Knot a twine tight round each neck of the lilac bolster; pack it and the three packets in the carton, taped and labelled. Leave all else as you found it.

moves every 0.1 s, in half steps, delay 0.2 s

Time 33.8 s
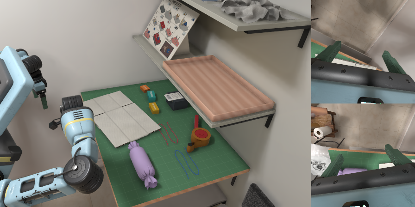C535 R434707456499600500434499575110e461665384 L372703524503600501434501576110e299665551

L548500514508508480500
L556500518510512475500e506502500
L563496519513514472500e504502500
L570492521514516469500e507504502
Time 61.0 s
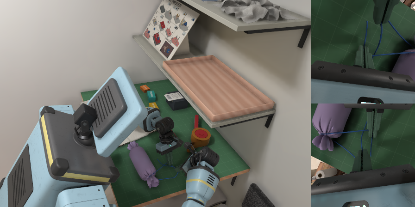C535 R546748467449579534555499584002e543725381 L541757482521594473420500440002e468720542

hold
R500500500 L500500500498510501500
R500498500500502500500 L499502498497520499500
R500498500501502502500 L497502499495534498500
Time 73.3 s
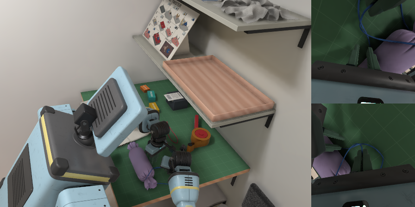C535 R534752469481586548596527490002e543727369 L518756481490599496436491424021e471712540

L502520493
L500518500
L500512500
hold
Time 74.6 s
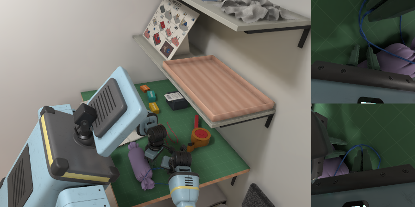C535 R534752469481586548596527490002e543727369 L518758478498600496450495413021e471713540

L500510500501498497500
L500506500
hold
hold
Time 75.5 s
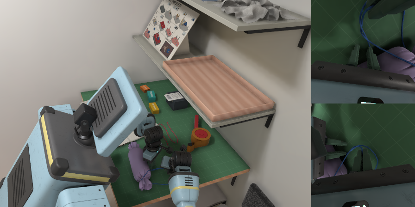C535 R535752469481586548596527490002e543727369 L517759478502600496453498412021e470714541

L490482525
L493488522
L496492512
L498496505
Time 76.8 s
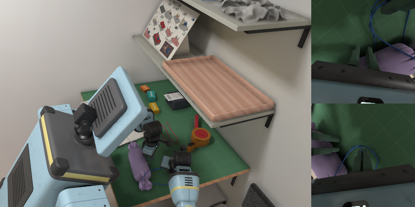C535 R534752469481586548596527490002e543727369 L515755481501600498468498405018e468711544

L503508473503472501500
L502506478500488500500
L502504482500496500500
L501502491
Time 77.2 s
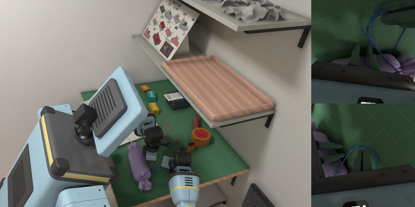C535 R535752469481586548596527490002e543727369 L516757475500600500493500400018e472711539

L500500496
hold
hold
hold
L500504500
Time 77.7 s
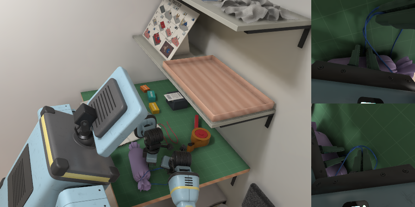C535 R534752469481586548596527490002e543727369 L516757473500600500494500400018e474711537

L500508500
L500514500
L500518500
L500516500
L500512500
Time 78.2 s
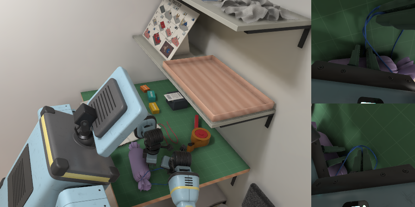C535 R534752469481586548596527490002e543727369 L516759473500600500494500400018e474712537

hold
hold
L500502500500500500482
hold
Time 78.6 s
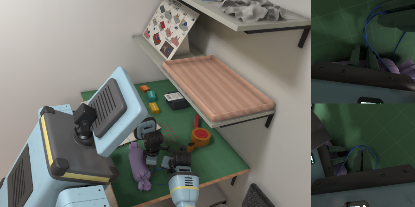C535 R534752469481586548596527490002e543727369 L516761473500600500494500400018e473713537

hold
hold
hold
hold
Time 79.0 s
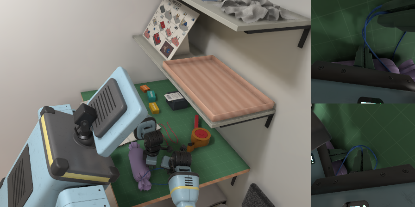C535 R534752469481586548596527490002e543727369 L516761473500600500494500400002e473713537

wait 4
R501500497501498497490 L500498500499510498500
R502496495504496494500 L498490501497520497500
R503492490509494490500 L497476499495536493500
R503490486512494487500 L496468500495550491500
R503490484512492485500 L496464500494558489500
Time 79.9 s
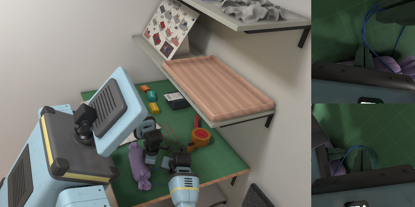C535 R535752468482585549597524493001e543727368 L516760473502600498483499401002e473713538

R505490485512490485500 L496462500492562490500
R505488485512492485500 L494460500492562490500
R505488485512492485500 L492458496491562488500
R510488486512494485500 L487456494491562488500
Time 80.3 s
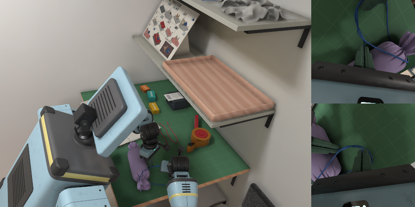C535 R536749465489582556599514500001e542727361 L515752473507599491442497418002e470711541

R512486491510496486500 L481454490491562488500
R518484498507500489500 L467446480488560490500
R525482504504506492500 L452438469485558493500
R529482510499512496500 L438442455483552495500e496488506
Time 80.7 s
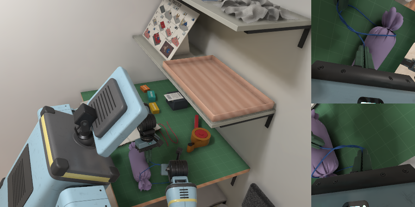C535 R538746462495578562600502505001e541727355 L512741471510598480411499454002e467709545

R532482518495514498500 L428456444483548495500
R530482523494516500500 L423484435484544497500
R531482525494518500500 L421512431485538501500
R542486527494520500500 L421532431486536503500
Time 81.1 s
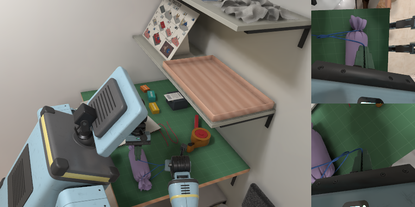C535 R544742465503579561600500496001e542725358 L498730460504594466400501491002e466707546

R553492527496522500500 L423542435484536504500
R570500527497524499500 L423550443479538506500
R583504529499526498500 L424558449476542509500
R590508531500526500500 L426562455476542509500e490580485
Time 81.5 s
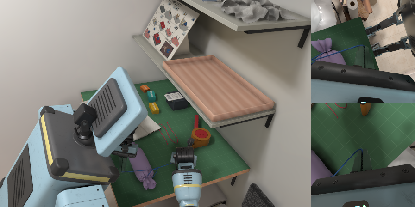C535 R554740471511582557598500481001e544721367 L480738446491589456402499519002e470715541

R591508528500526500500 L432558459477538508500
R572506520501522497500 L448542470481528507500
R545502513501514497500 L467526480487518505500
R524500506 L481514490
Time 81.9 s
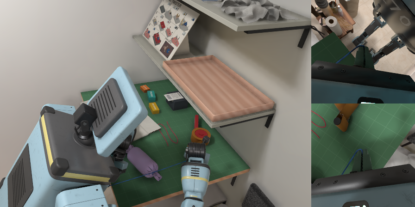C535 R574742478521582553593500463002e544720376 L465750436471579446412499547002e469732537

R510500503501504497500
R506500500
L493500498501504502500
R506498500
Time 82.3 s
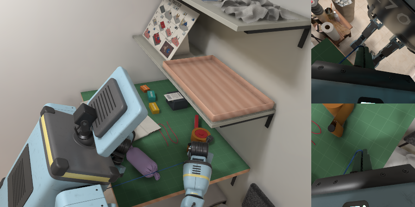C535 R577742479524582552591499459002e544719379 L463753434468577444414501551002e467738536

hold
hold
R511498502
R517498505
R517498506
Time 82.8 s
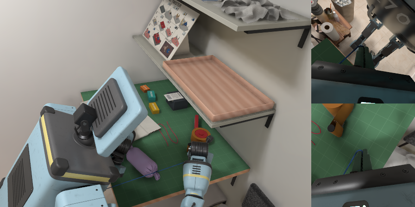C535 R577742479524582552591499459002e544719379 L463753434467577445414501552002e467738536

R518498504
R516498503
hold
hold
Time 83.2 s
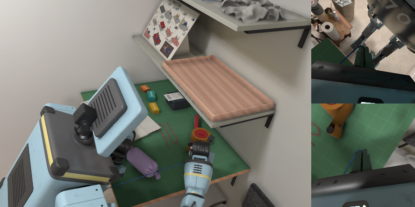C535 R579742480523582552592500460002e544719381 L463753435468577445414501551002e467738536

R505496485
R498498467 L492502496501502502500
R485506442e501508438 L506504498504498500500
R471520428e495514419 L528506500508494497500
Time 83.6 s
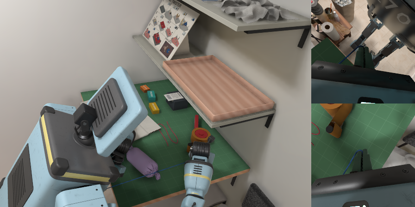C535 R578742478524582552591499459002e544719379 L463753435467577445414501551002e467738536

R466546438e491526429 L562510505514484493500
R469566462e488534451 L584514509522476490500
R478560480e491526471 L574512509518480491500
R488536490501500502524 L549508505512486493524
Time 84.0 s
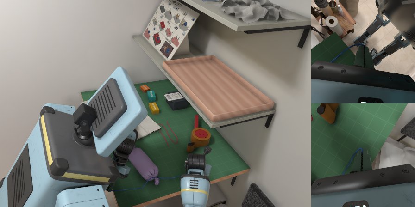C535 R573749465525581552591499458001e544722365 L472755435474582449410499544002e469735535

R494516496 L522504502
L507500502501498497500
L503500501
R499498498498498501500 L501498502
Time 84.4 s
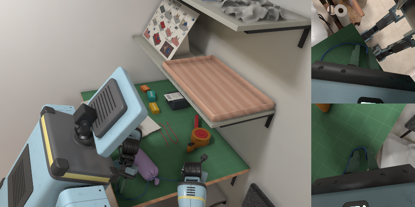C535 R571756463525581553591500458026e542727360 L480756436481587454407500537025e472731533

R499490496498494501500 L503486501502494499500
R498476494498490501500 L508470504504488499500
R493456488496484501500 L516442509504482499500
R489438481494474502500 L521422518506474500540
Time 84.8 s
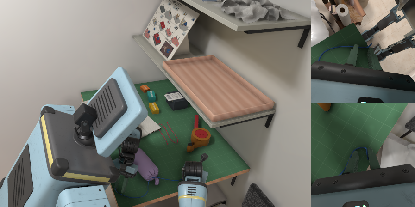C535 R570754463523582553592500461025e542726360 L481754436484587454406500534026e472730533

R474436476494468502500 L518418536508468499540
R462448472496466501500 L506428557508464499540
R457466475498470501500 L489460579508468499540
R457484482501476502500 L477490594506474500540
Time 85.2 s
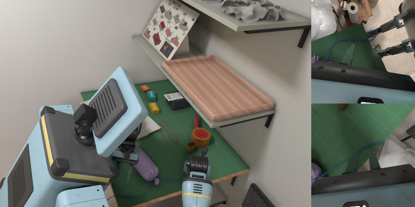C535 R566742458512584553598499480025e543720358 L485738442494589456401500514048e474719536

R457494482501478502500 L471504600505476502540e415496581
R452498479501476502500 L469506601505478502500
R447496479503476501500 L469506601505478502500
R446496480503476501500 L469508601505478502500
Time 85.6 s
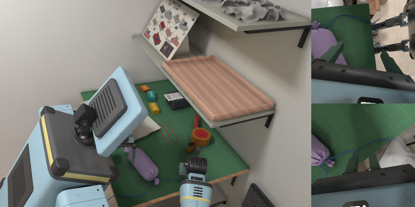C535 R557738453501584554600500499025e542719353 L480735463502591459400499493106e460714551

R447496477500476500500 L469506601505478502500
R447496477500476500500 L471506600506478500500
R447496479503476501500 L471506600506478500500e368486534
R447496479503476501500 L469506601505478502500
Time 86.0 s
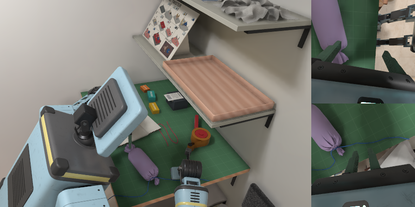C535 R545737448491583554599499517025e540720348 L473736485508593463403499476110e435715565

R447496479501476502500 L469506601505476502500
R447496479501476502500e494494483 L471506600505476502500
R449496478501476502500 L472506598505478502500
R454496481501480502500 L474504591504480500500
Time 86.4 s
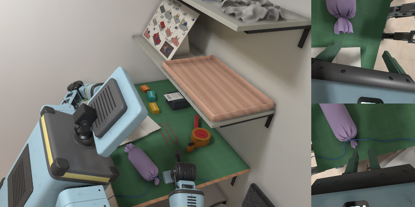C535 R533737443481583553594500535025e539721343 L466737507513594469409499459110e405712570

R465498487500484500500 L482504566504486500500
R479498491500490500500 L487504541504490500500
R492500495 L494502519
R497500499500498500500
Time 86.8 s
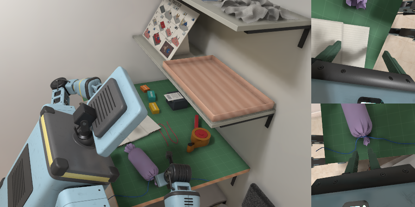C535 R524736440474582550588499547025e538720341 L461738525517595473415500448110e383707567

hold
hold
hold
B505504502
B513511504
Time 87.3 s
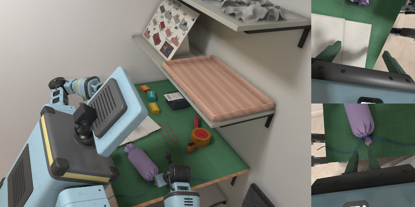C535 R524736439473582550587499548025e538720341 L461739526517595474416500446110e381706566

B523518507
B532525509
B538530511
B541532512
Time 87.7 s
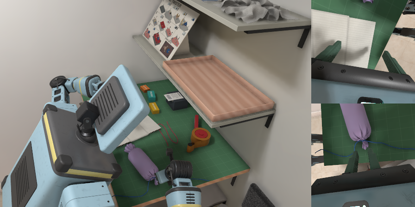C535 R526736446472582550587499549025e541720348 L462738532517595475416501445110e382706572

B541533513
B540532512
B536529511
B530524510
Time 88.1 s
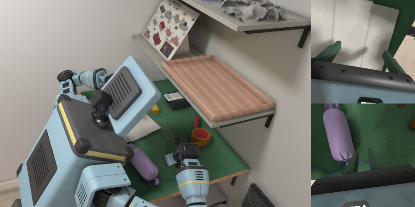C535 R535736471470582549585499553025e553720373 L468739554518595475418500442110e386706591

B523517507
B513510504
hold
hold
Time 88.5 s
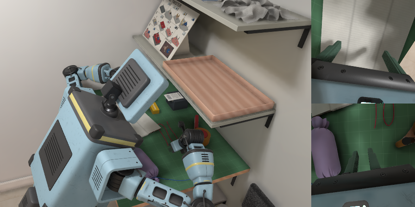C535 R541736490469582548583500555025e562720393 L471739572519595475420500440110e389706606

hold
hold
hold
hold
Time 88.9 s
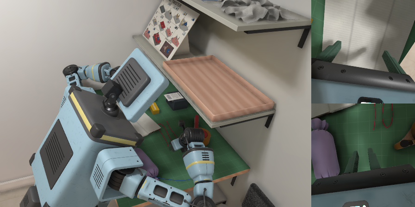C535 R541736491469582548583499555025e563720394 L471738572519595476420501440110e389706606

hold
L491510505506500504500
L481526513514500510500
L464548524524498519500
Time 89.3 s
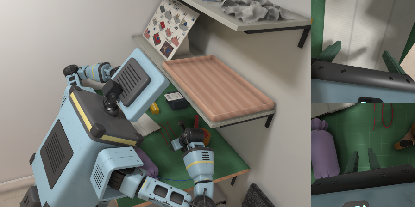C535 R541736491469582548583499555025e563720394 L471739573519595476420500440110e389706607

L454562532531498527500
L463560527527498522500
L477552517518500513500
L485544512508504505500
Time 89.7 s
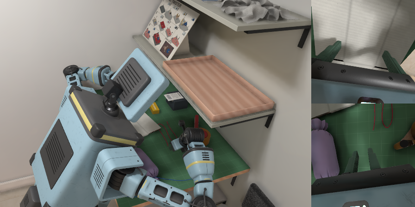C535 R541736491469582548583499555025e563720394 L464748577506599492421500439110e389707607

L490536514503510501500
L486520531500522500500
L478512549502532499500
L477512547502530499500
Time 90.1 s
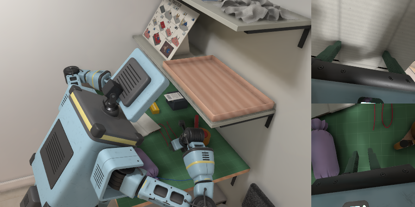C535 R541736491469582548583499555025e563720394 L461757580500600499419500442110e388707606

L485512533502522499500
L492512518
L496510508502506499500
L496498506
